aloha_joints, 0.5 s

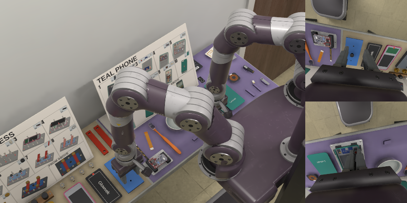R joints -34 26 57 93 1 4 34, 294 -29 35, -1 -1 -100, 0 100 -1, 9. L joints 39 33 27 118 3 3 -42, 287 373 91, 0 0 -100, 0 100 0, 45. Torso joints 799. Base. Camera -296 679 1401, 48 -35 -81, -63 -77 -4
[0.683, 0.575, 0.465, 2.051, 0.053, 0.045, -0.740, 0.48, -0.597, 0.452, 1.002, 1.621, 0.011, 0.076, 0.590, 0.10, 0.799, 0.000, 0.000, 0.000]

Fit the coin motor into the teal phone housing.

[0.684, 0.575, 0.465, 2.050, 0.054, 0.046, -0.743, 0.48, -0.600, 0.456, 1.016, 1.617, 0.035, 0.054, 0.569, 0.07, 0.799, 0.000, 0.000, 0.000]
